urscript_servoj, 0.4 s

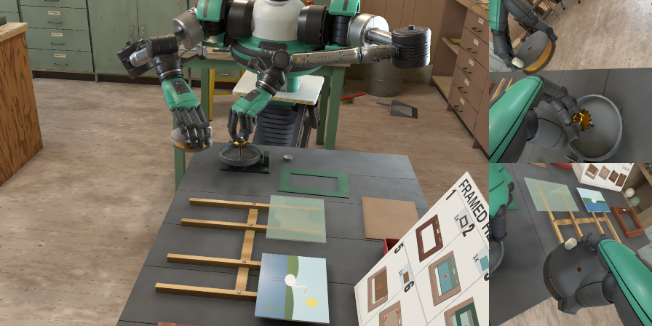R joints 71 37 -50 94 72 -77 -5, 571 -96 132, -2 -2 -100, 64 77 -3, 92, tips 9 19 127, 21 126 111, 3 126 114, -13 123 111, -29 118 91. L joints 104 44 -101 123 59 -55 54, 450 8 88, 1 -2 -100, -79 61 -2, 8, tips 15 -35 124, 25 -62 126, 6 -55 123, -10 -43 56, -22 -41 51. Torso joints 219. Base. Camera 1649 354 644, -86 -24 -45, -28 96 3
servoj([1.2464, 0.6486, -0.8812, 1.6374, 1.2514, -1.3405, -0.0942]) # right
rq_move(11) # right
set_thumb([0.009, 0.019, 0.127]) # right
set_index([0.021, 0.126, 0.111]) # right
set_middle([0.003, 0.126, 0.114]) # right
set_ring([-0.013, 0.123, 0.111]) # right
set_little([-0.029, 0.118, 0.091]) # right
servoj([1.8162, 0.7594, -1.7700, 2.1514, 1.0293, -0.9514, 0.9390]) # left
rq_move(233) # left
set_thumb([0.015, -0.035, 0.124]) # left
set_index([0.025, -0.062, 0.126]) # left
set_middle([0.006, -0.055, 0.123]) # left
set_ring([-0.010, -0.043, 0.056]) # left
set_little([-0.022, -0.041, 0.051]) # left
set_torso([0.219])
set_base([0.000, 0.000, 0.0000])

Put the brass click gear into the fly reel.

servoj([1.2475, 0.6487, -0.8805, 1.6385, 1.2517, -1.3411, -0.0934]) # right
rq_move(50) # right
set_thumb([0.010, 0.035, 0.125]) # right
set_index([0.021, 0.120, 0.115]) # right
set_middle([0.004, 0.122, 0.116]) # right
set_ring([-0.013, 0.122, 0.111]) # right
servoj([1.8024, 0.7579, -1.7876, 2.1510, 0.9965, -0.9374, 0.9540]) # left
rq_move(255) # left
set_thumb([0.019, -0.047, 0.120]) # left
set_index([0.021, -0.049, 0.121]) # left
set_middle([0.006, -0.056, 0.123]) # left
set_ring([-0.011, -0.043, 0.056]) # left
set_little([-0.021, -0.041, 0.051]) # left
set_base([0.000, 0.000, -0.0001])
